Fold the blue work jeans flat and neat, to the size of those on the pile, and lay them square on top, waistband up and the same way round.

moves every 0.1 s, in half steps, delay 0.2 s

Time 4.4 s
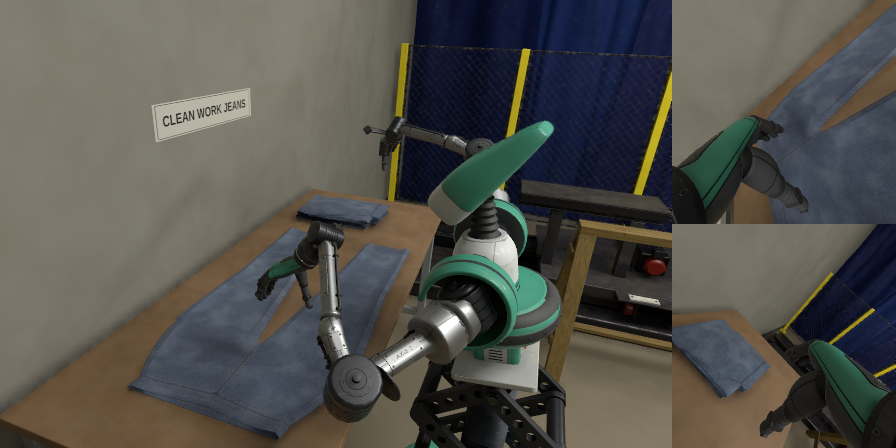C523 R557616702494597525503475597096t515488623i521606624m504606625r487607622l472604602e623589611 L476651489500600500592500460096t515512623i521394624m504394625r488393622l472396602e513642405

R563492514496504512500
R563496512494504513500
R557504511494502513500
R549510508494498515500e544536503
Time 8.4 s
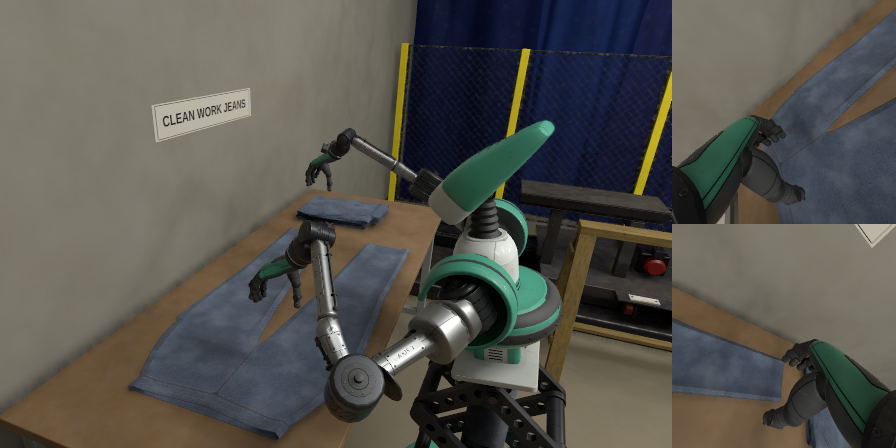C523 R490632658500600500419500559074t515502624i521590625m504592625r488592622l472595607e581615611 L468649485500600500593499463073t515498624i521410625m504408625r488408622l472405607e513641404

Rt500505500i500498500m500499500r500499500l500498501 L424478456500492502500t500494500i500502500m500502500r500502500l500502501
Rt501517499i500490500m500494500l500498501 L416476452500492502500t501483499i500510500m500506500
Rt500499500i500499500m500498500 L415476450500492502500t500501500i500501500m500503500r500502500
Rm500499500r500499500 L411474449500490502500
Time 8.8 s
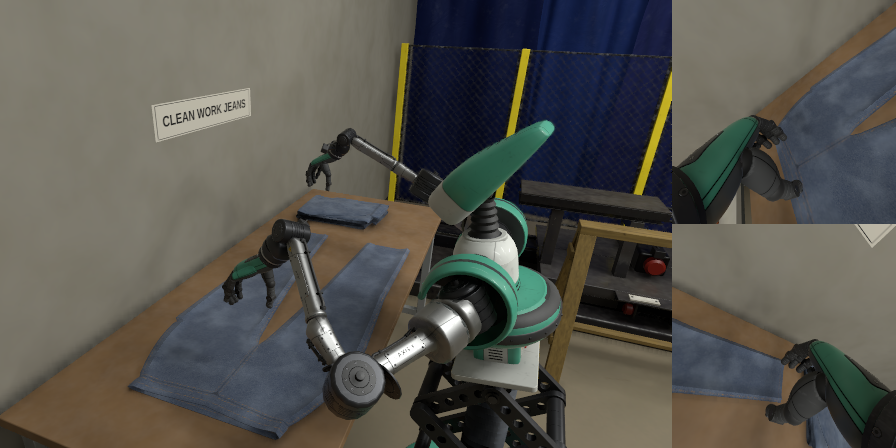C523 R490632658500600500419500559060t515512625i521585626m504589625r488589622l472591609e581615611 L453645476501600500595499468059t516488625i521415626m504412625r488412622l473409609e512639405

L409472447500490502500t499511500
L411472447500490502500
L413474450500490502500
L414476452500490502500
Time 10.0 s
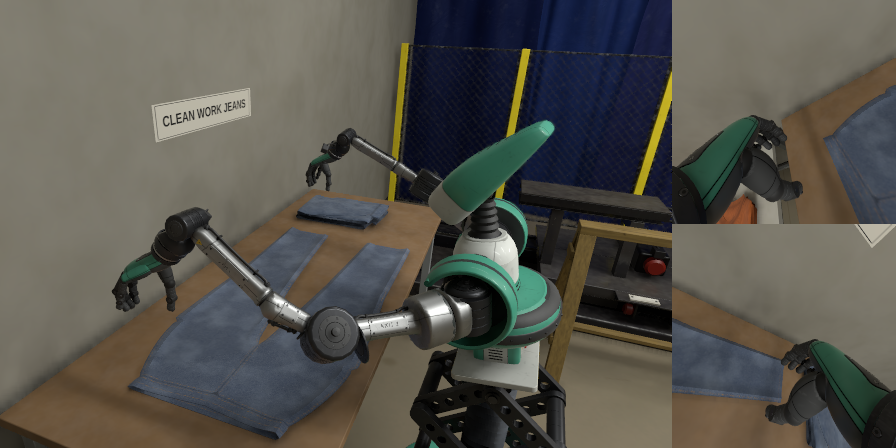C523 R490632658500600500419500559066t515507625i521587626m504588625r488588622l472590609e581615611 L409633450501600501599499483066t515494625i521413626m504413625r488412622l473410609e501626423

hold
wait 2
R500500500 L500500500
R498510500e492516501 L498508500e498510500
R498524502500500498500e488540502 L498524502e493530503
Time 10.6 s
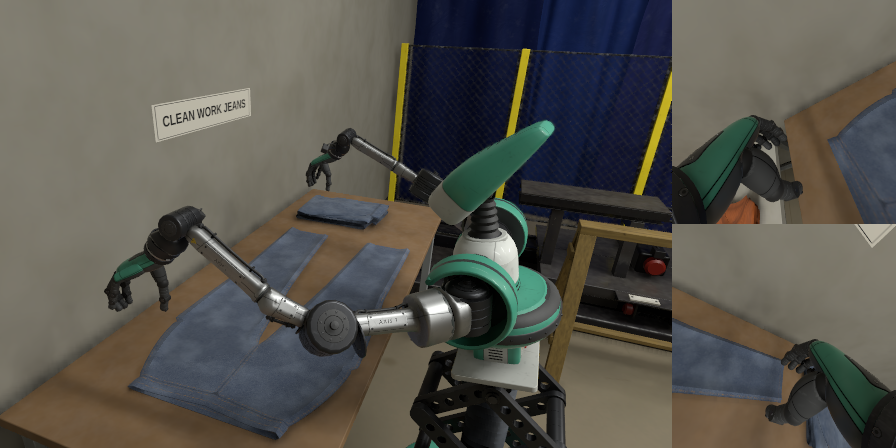C523 R490632658500600500419500559066t515507625i521587626m504588625r488588622l472590609e581615611 L407632449500600500599500484066t515494625i521413626m504413625r488412622l473410609e501625424

R498542502e487562508 L498540502498498500500e487554506
R496552501e490574513 L495552503e485568506
R498562502e492582515 L498560502500500498500e485574504
R500552502e492574513 L500554500e488568502
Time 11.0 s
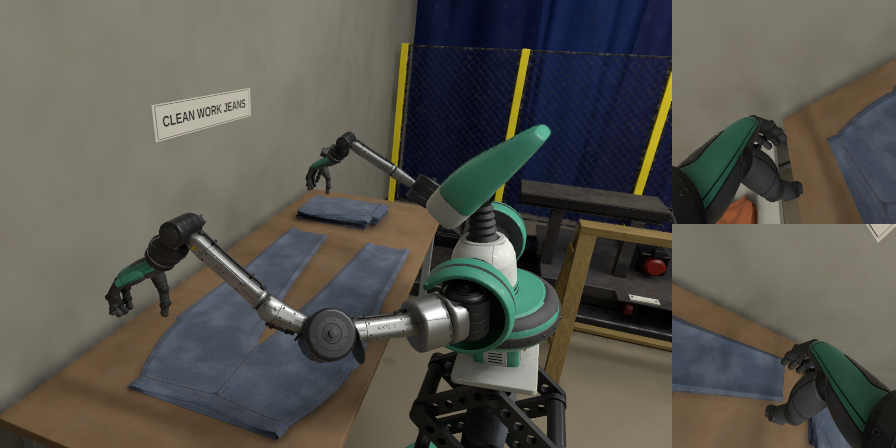C523 R490639659501600500419500559066t515507625i521587626m504588625r488588622l472590609e579626613 L407638449500600499599500484066t515494625i521413626m504413625r488412622l473410609e499635425

R502542500498500498500e490562511 L500542498e488558502
R500538498e488560510 L502538500e486556502
R500542498e490566513 L500542500e486562502
R500548500e492572513 L500546500e483566503
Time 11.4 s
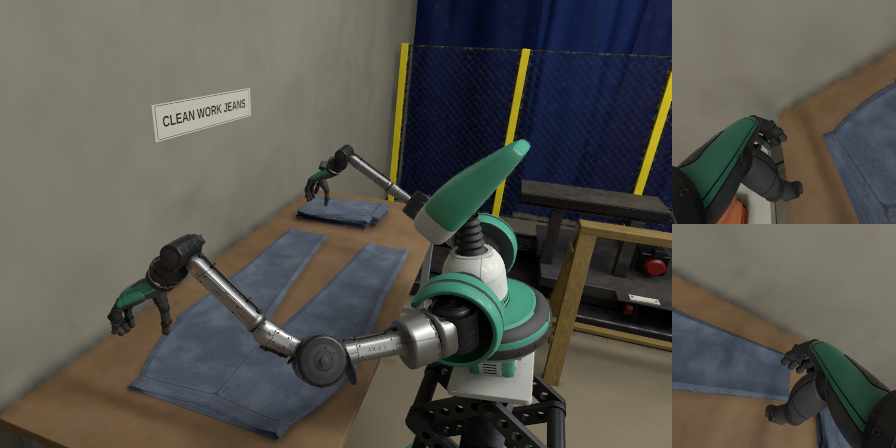C523 R489649659501600499419501559066t515507625i521587626m504588625r488588622l472590609e577640615 L406649449501600500599499484066t515494625i521413626m504413625r488412622l473410609e497648425

R500544500e490568513 L500542500e483562503
R500542500e488568512 L502542500e483562503
R502540500e486568512 L502542498e483562503
R502542500500500500500e486570510 L502542498e483562503
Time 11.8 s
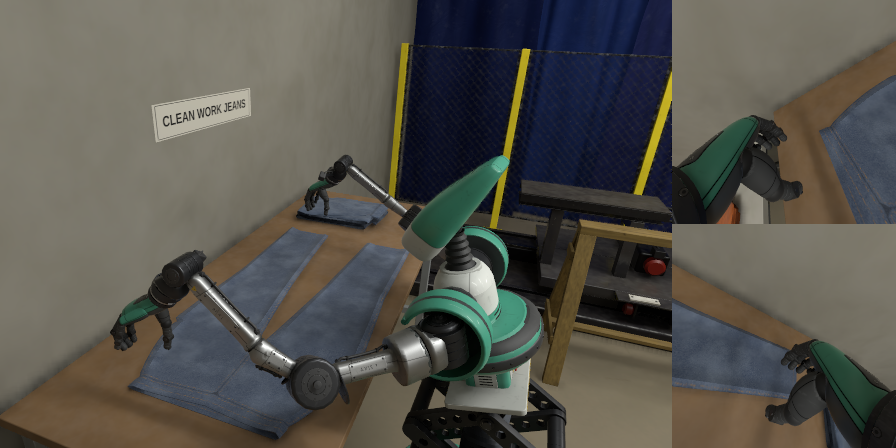C523 R489659659502600499419502559066t515507625i521587626m504588625r488588622l472590609e575655618 L406659449501600500599499484066t515494625i521413626m504413625r488412622l473410609e493661425

R502536500e486564510 L500536500e483558505
R502534498e484566510 L502534500e481558507
R502526498500500502500e480564509 L504528499e478558509
R503516496e477556506 L505518497500500502500e480548511
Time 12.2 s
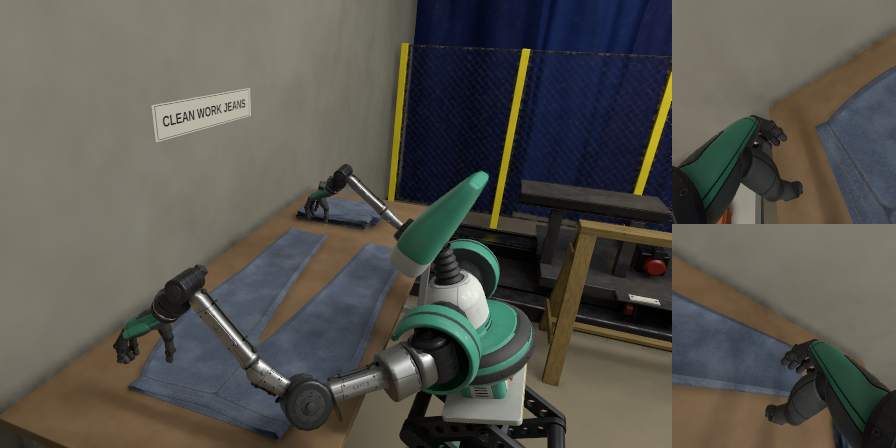C523 R489667659501600500419501559066t515507625i521587626m504588625r488588622l472590609e573669620 L406667449501600500599499484066t515494625i521413626m504413625r488412622l473410609e490674426

R505498497502500502500e482532501 L504502499e486526510
L504492499
hold
L502502498
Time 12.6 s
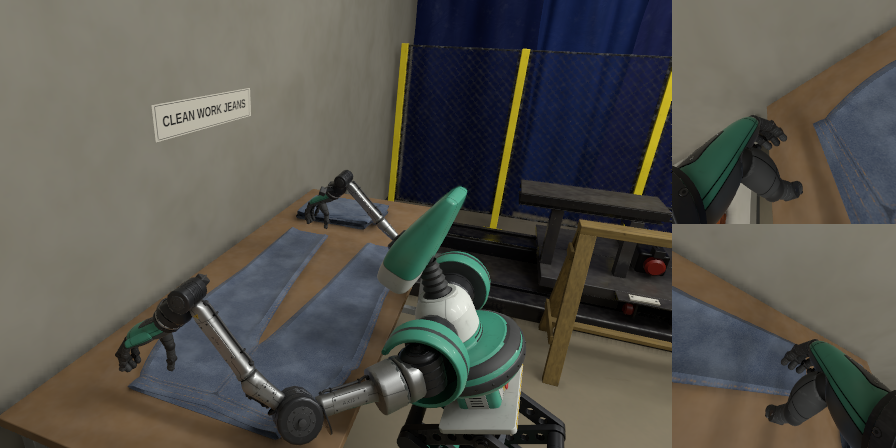C523 R490670658500600500419500559066t515507625i521587626m504588625r488588622l472590609e569676621 L407670449500600500599500484066t515494625i521413626m504413625r488412622l473410609e487680428

hold
hold
Le504492485
Le511482467
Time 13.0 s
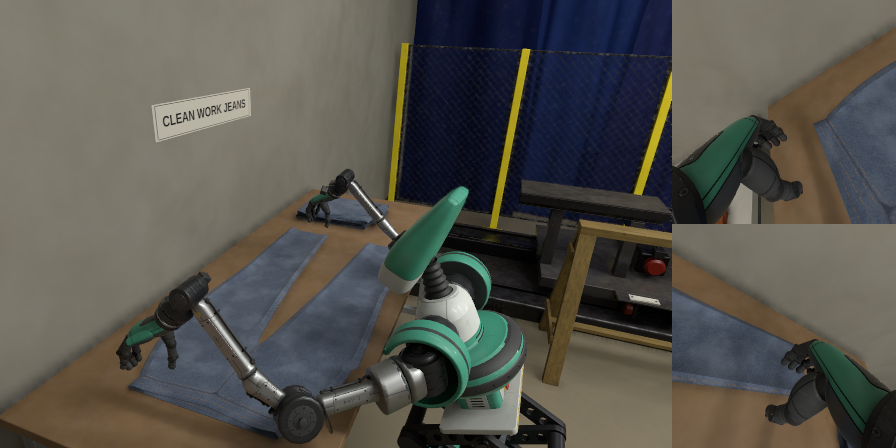C523 R490670658500600500419500559066t515507625i521587626m504588625r488588622l472590609e569676621 L407670449500600500599500484066t515494625i521413626m504413625r488412622l473410609e487680428

Le517474458
L500502500e519472458
Le518470462
Le517470466
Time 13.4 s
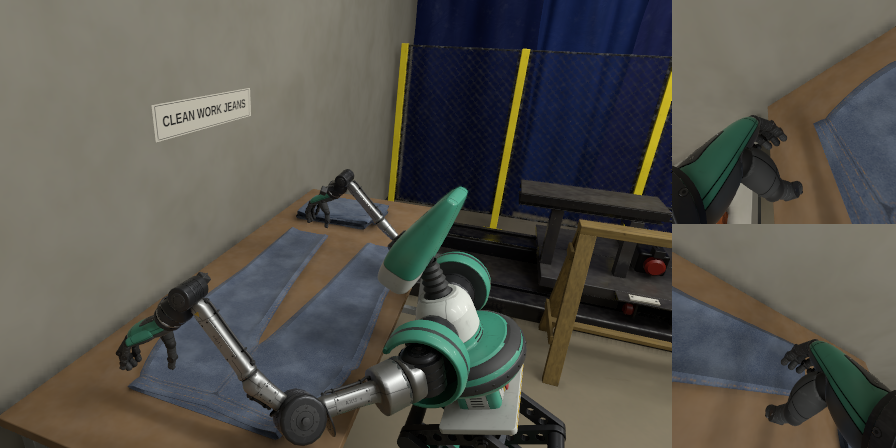C523 R490670658500600500419500559066t515507625i521587626m504588625r488588622l472590609e569676621 L407669449500600500599500484066t515494625i521413626m504413625r488412622l473410609e490675421

Le517468470
L502502498e517468472
Le516470476
Le515472480
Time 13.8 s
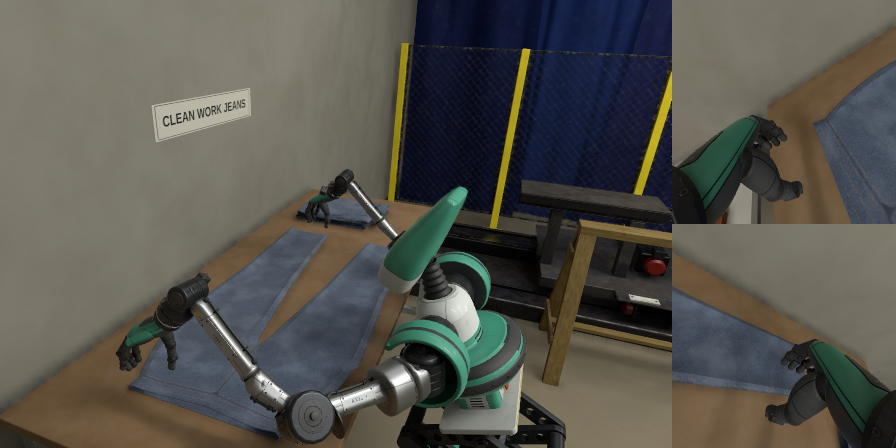C523 R490670658500600500419500559066t515507625i521587626m504588625r488588622l472590609e569676621 L407670449500600499599500484066t515494625i521413626m504413625r488412622l473410609e493669415

L500500500e513466484
Le512468486
L500500498e512470486
Le512472488
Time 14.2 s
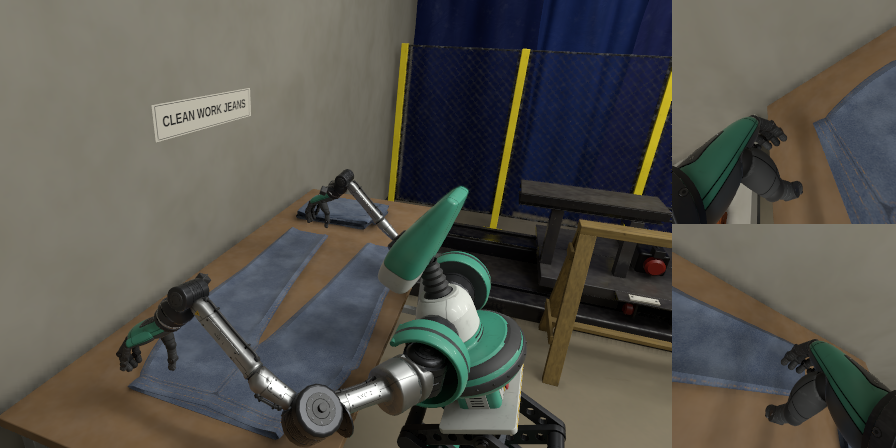C523 R490670658500600500419500559066t515507625i521587626m504588625r488588622l472590609e569676621 L407670449500600500599500484066t515494625i521413626m504413625r488412622l473410609e496663411

Le512474490
Re504492501 Le511474494
L502500498
L500504498500500498500
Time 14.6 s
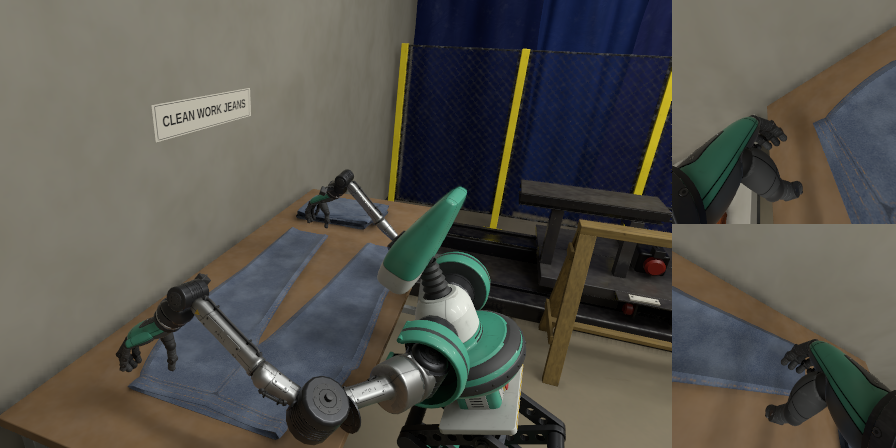C523 R490669658500600500419499559066t515507625i521587626m504588625r488588622l472590609e570675621 L407669449499600500599501484066t515494625i521413626m504413625r488412622l473410609e499657409

hold
hold
hold
R502498500
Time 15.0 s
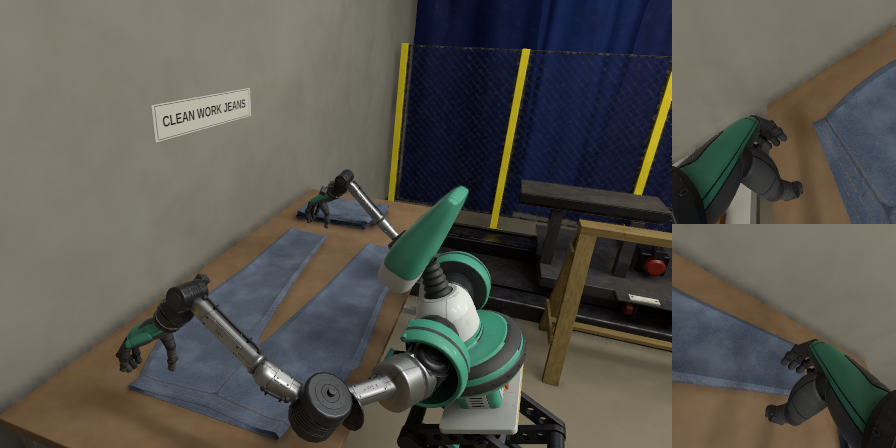C523 R490670658500600500419500559066t515507625i521587626m504588625r488588622l472590609e570676621 L407670449500600500599500484066t515494625i521413626m504413625r488412622l473410609e499657409

Re513486508
Re526474514
Re532468515
Re530466513
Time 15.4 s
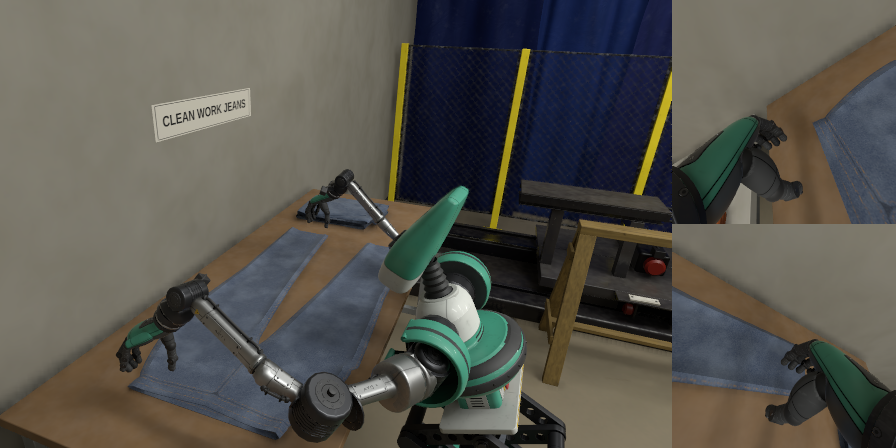C523 R490670658500600500419500559066t515507625i521587626m504588625r488588622l472590609e572673622 L407670449500600500599500484066t515494625i521413626m504413625r488412622l473410609e499657409

Re529466511
Re527466508
Re525466506
Re524466504
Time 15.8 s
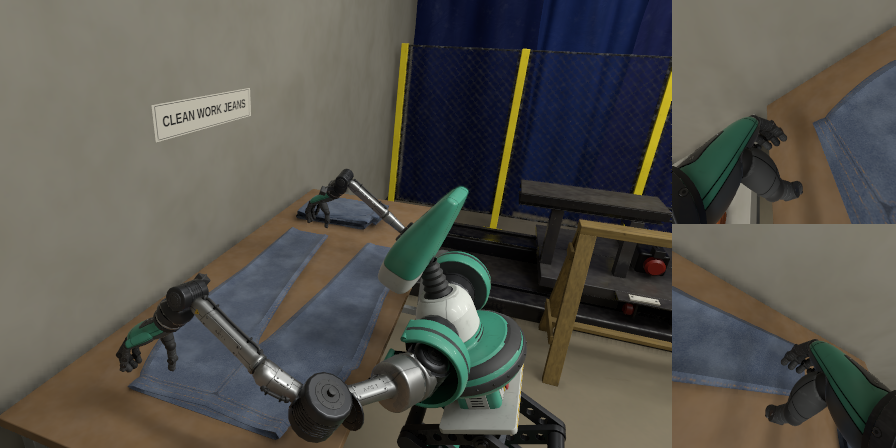C523 R490670658500600500419500559066t515507625i521587626m504588625r488588622l472590609e578667624 L407670449500600500599500484066t515494625i521413626m504413625r488412622l473410609e499657409

Re518468503
Re520468501
Re516468501
R500500500e514466498 Le504494501
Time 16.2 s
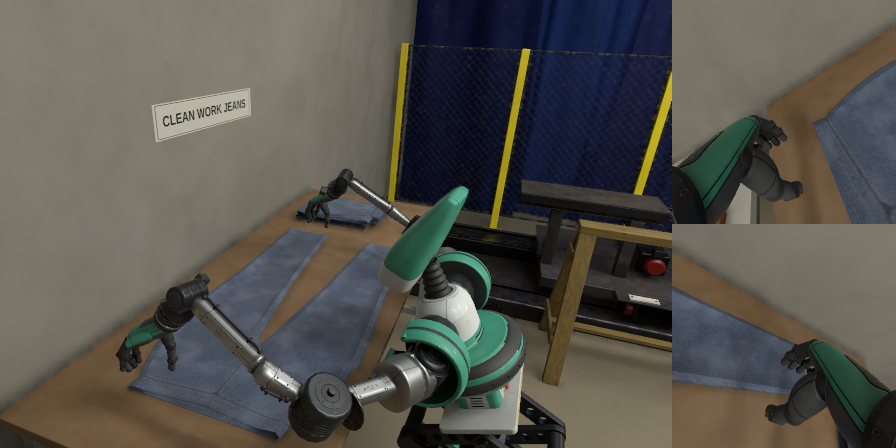C523 R490670658500600500419500559066t515507625i521587626m504588625r488588622l472590609e583660625 L407670449500600500599500484066t515494625i521413626m504413625r488412622l473410609e499657409

Re512474500
R502498498
hold
hold
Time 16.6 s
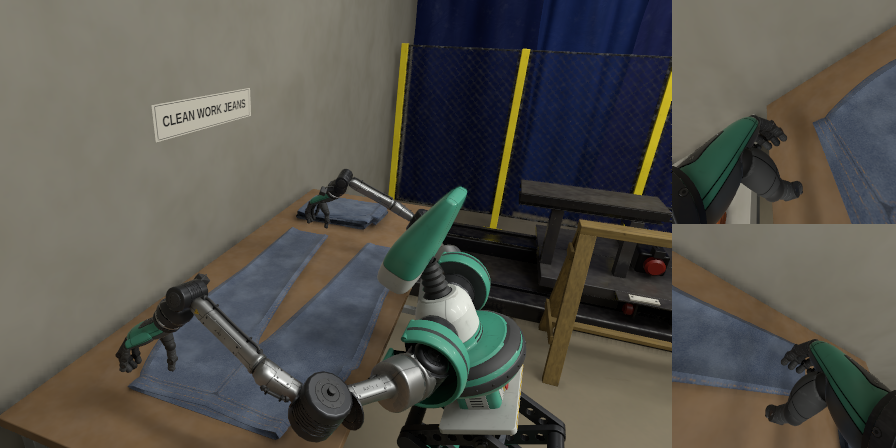C523 R490670658500600500419500559066t515507625i521587626m504588625r488588622l472590609e585655624 L407669449500600500599500484066t515494625i521413626m504413625r488412622l473410609e499656409

hold
hold
B501496501
B505486503
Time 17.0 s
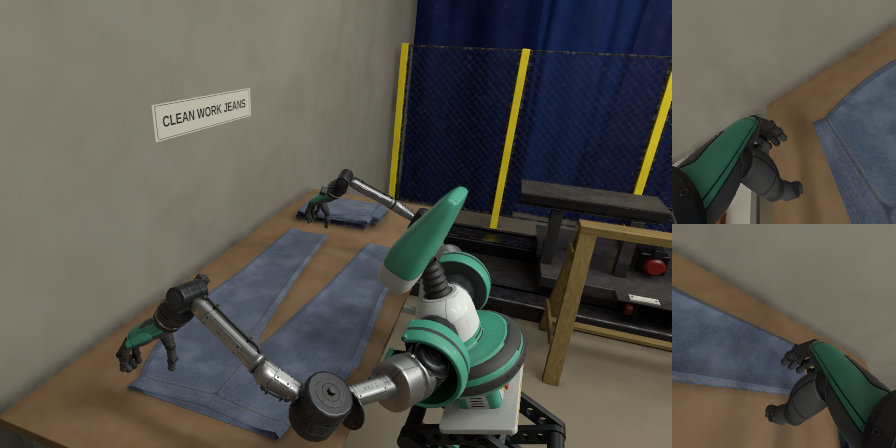C523 R490670658500600500419500559066t515507625i521587626m504588625r488588622l472590609e585655624 L407670449500600500599500484066t515494625i521413626m504413625r488412622l473410609e499656409

B510471506
R501506508498500500500 B514458508
B517448510
B520443512
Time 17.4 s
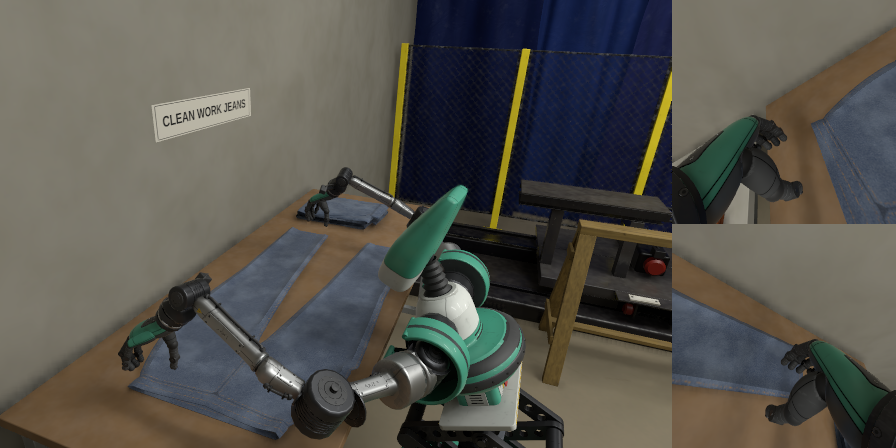C523 R489669664500600501418499558066t515507625i521587626m504588625r488588622l472590609e585655635 L408670454500600501599500485066t515494625i521413626m504413625r488412622l473410609e501656418

B520441513
B519444512
R500498500 B517450510
B514461508
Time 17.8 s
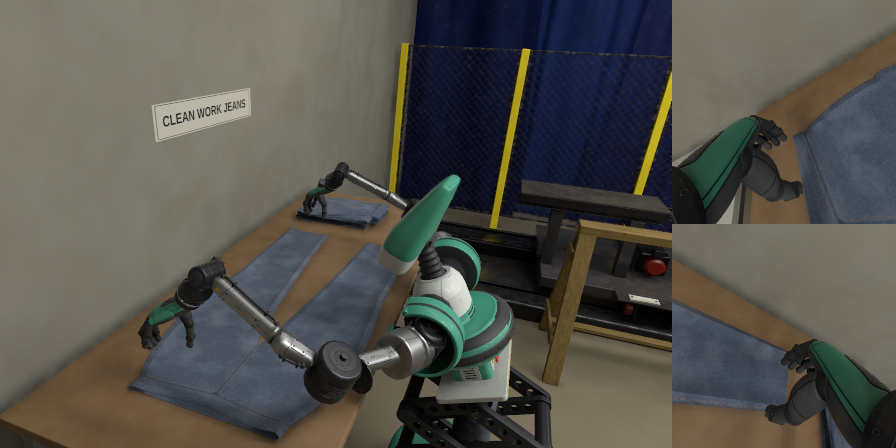C523 R485670688500600500416500555066t515507625i521587626m504588625r488588622l472590609e582655659 L412670475500600500599500489066t515494625i521413626m504413625r488412622l473410609e506656439

B508474505
hold
hold
hold
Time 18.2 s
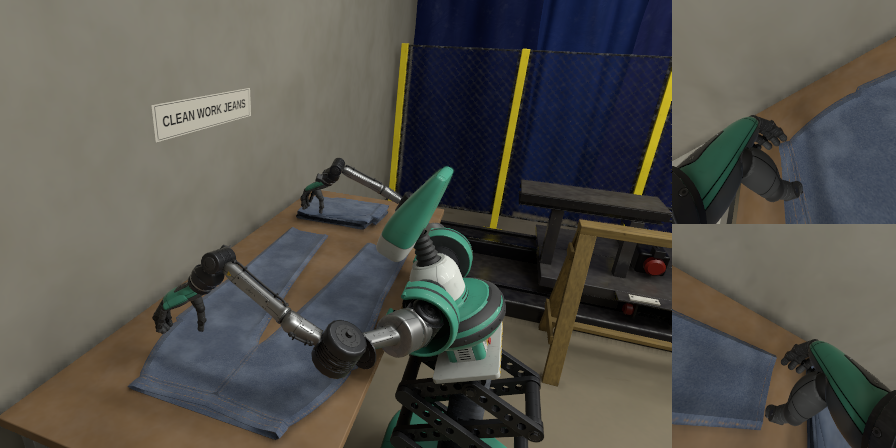C523 R483671699500600499416500554066t515507625i521587626m504588625r488588622l472590609e580655670 L414670484500600500600500490066t515494625i521413626m504413625r488412622l473410609e508656450

hold
hold
hold
hold
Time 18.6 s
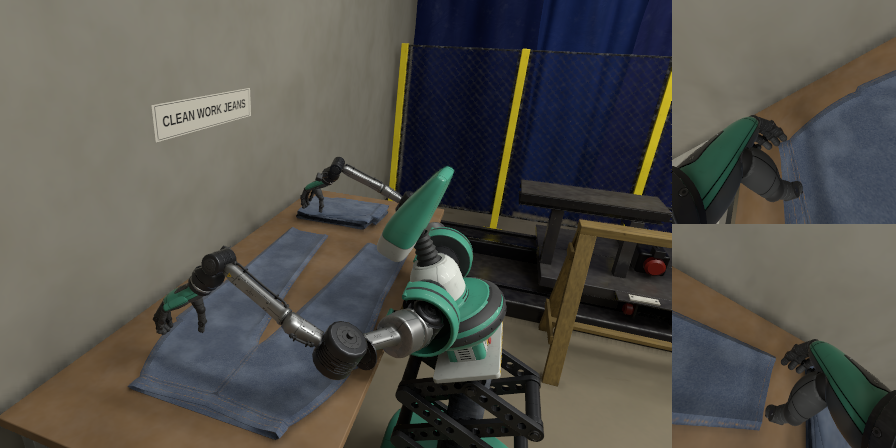C523 R483670698500600500416500554066t515507625i521587626m504588625r488588622l472590609e580655670 L414670484500600500600500490066t515494625i521413626m504413625r488412622l473410609e508656449

hold
hold
hold
R487504504 L488504496500502500500
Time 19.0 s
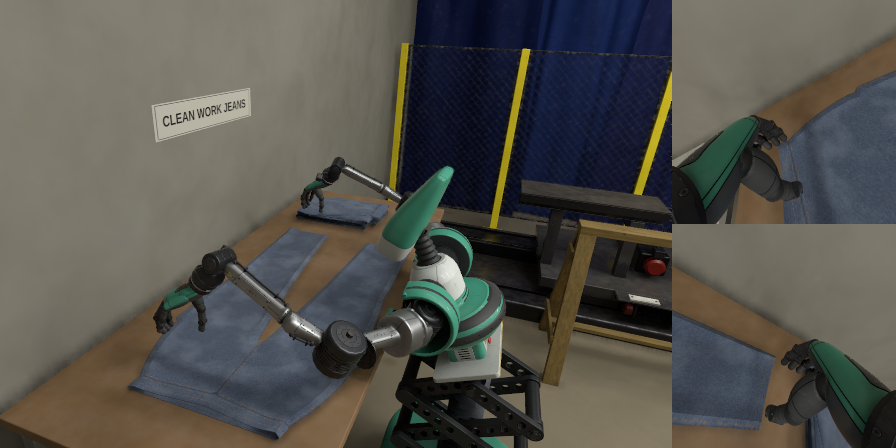C523 R483670698500600500416500554066t515507625i521587626m504588625r488588622l472590609e580655670 L414670483500600500600500490066t515494625i521413626m504413625r488412622l473410609e508656449

R474508508500498500500 L477508492
R462514512502496502500 L465514490500504500500
R459516514502494502500 L461518490500504502500
R457520515 L461520490500504502500
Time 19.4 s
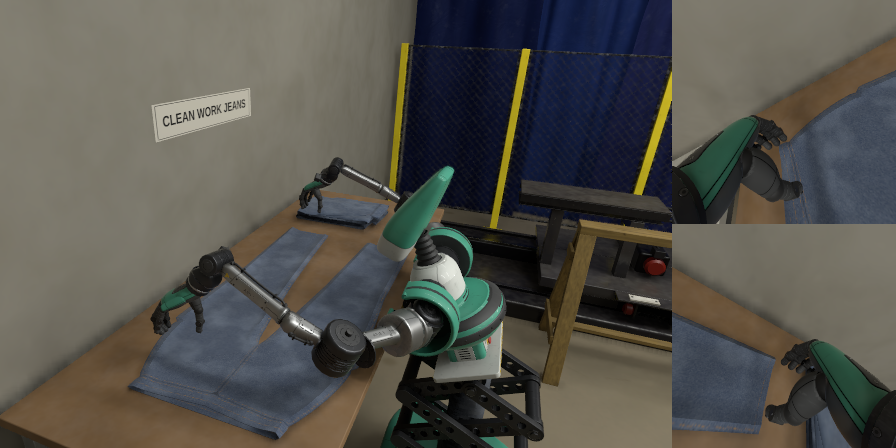C523 R480671699500600500415500553066t515507625i521587626m504588625r488588622l472590609e576655669 L411671483500600500599500489066t515494625i521413626m504413625r488412622l473410609e506656452

R457524513502496502500 L461524488500506502500
R457528513502494502500 L459528487500506502500
R459532514502494502500 L461532488500506502500
R461534514502494502500 L465534490500506502500
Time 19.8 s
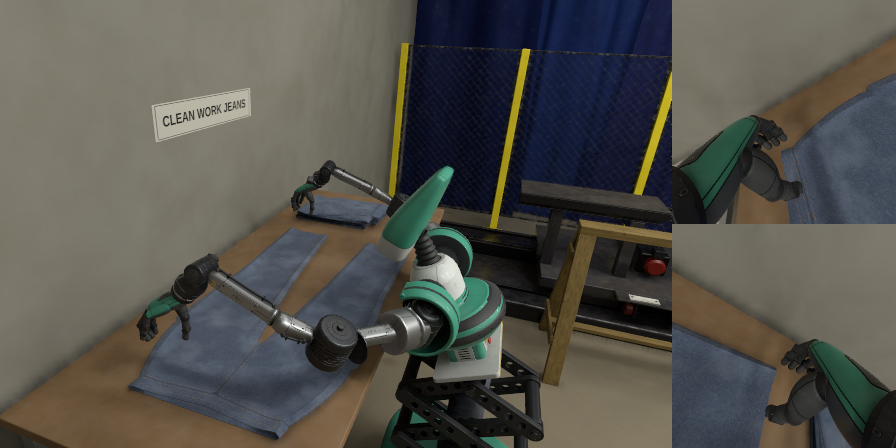C523 R470676702499600501413499549066t515507625i521587626m504588625r488588622l472590609e567656665 L401677480500600500599500485066t515494625i521413626m504413625r488412622l473410609e502657457

R466536513502494502500 L469536491502506502500
R472538512502494502500 L473538494500506502500
R478540509502496502500 L477538494500504502500
R483540507 L481540495500502502500
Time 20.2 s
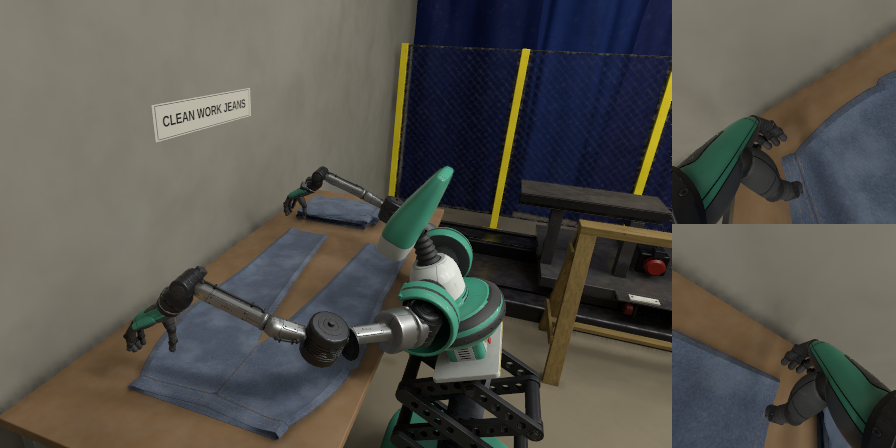C523 R463683705498600501411498546066t515507625i521587626m504588625r488588622l472590609e560658661 L395683478499600501598501481066t515494625i521413626m504413625r488412622l473410609e499659462

R485540508 L485540496
R489542504 L488540496
R491542503 L490540496
R495538503 L494536497
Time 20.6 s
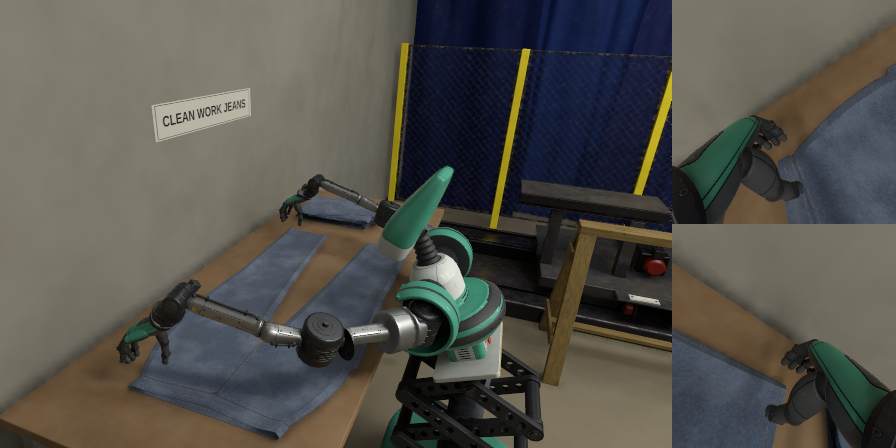C523 R459692706497600501410497544066t515507625i521587626m504588625r488588622l472590609e557662660 L392692477499600500598501479066t515494625i521413626m504413625r488412622l473410609e497662464

R497530504 L496528499
R500518502 L500516500
hold
hold
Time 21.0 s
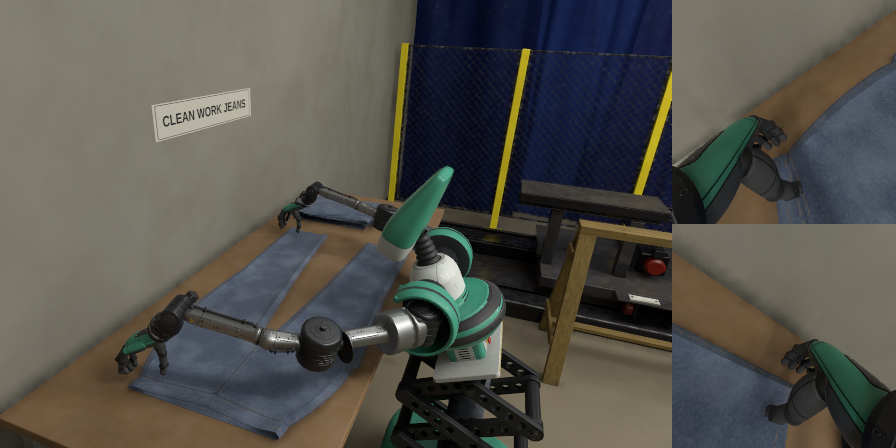C523 R458699707497600501410497544066t515507625i521587626m504588625r488588622l472590609e556665660 L390699477499600500598501479066t515494625i521413626m504413625r488412622l473410609e497665463

hold
R500500500500498500500 L500500500
hold
hold
